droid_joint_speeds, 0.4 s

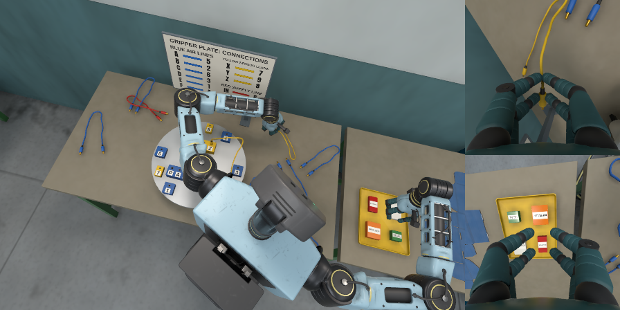R joints 78 60 -73 89 80 -104 -86, 493 -369 981, -9 -11 -99, -40 91 -7, 23, tips 19 -20 131, 19 19 131, -19 20 131, -19 -20 131. L joints 78 58 -87 110 67 -69 50, 524 214 919, 35 -8 -93, -93 8 -36, 0, tips 19 7 131, 19 -8 131, -19 -11 131, -19 11 131. Torso joints 704. Base. Camera -109 18 1939, 36 22 -91, 64 -76 7

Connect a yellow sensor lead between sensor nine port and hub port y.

[0.00, 0.01, 0.00, -0.01, 0.00, 0.01, -0.06, 0.79, 0.000, 0.000, 0.000, 0.000, 0.000, 0.000, 0.000, 0.000, 0.000, 0.000, 0.000, 0.000, -0.01, 0.35, 0.07, 0.46, -0.20, 0.13, 0.15, 1.00, 0.000, 0.000, 0.000, 0.000, 0.000, 0.000, 0.000, 0.000, 0.000, 0.000, 0.000, 0.000, 0.000, 0.000, 0.000, 0.000]
